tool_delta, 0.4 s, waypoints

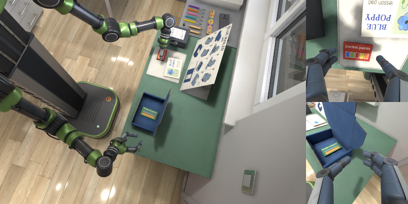R -48 1070 105, 78 53 32, 49 -20 -85, 27, tips 0 -23 146, 12 22 147, -12 22 147. L 109 1177 717, 2 100 0, -27 0 -96, 95, tips 0 56 146, 12 -56 147, -12 -55 147. Base. Camera 1995, 3 96 29, 100 -3 0

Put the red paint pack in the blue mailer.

R500500500500500500501t500499500i500500500m500500500 L492501533499497502492t500496500i500502500m500503500 B500500500
